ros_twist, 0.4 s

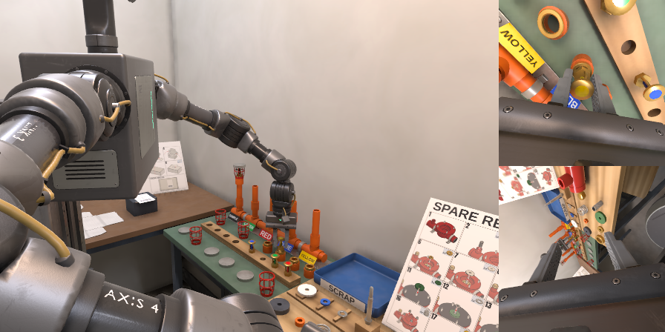R 415 -431 261, 37 72 -58, -50 -36 -78, 66. L 533 344 52, 0 0 -100, -96 27 0, 28. Base. Camera 268 -837 668, 12 96 -25, 99 -12 1

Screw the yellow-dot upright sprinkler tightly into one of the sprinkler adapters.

right_twist: {linear: {x: -0.013, y: 0.124, z: -0.087}, angular: {x: -0.03, y: -0.60, z: 0.38}}
right_gripper: {position: 0.066}
left_twist: {linear: {x: -0.005, y: -0.008, z: 0.047}, angular: {x: -0.01, y: -0.01, z: -0.24}}
left_gripper: {position: 0.000}
cmd_vel: {linear: {x: 0.000, y: 0.000}, angular: {z: 0.000}}
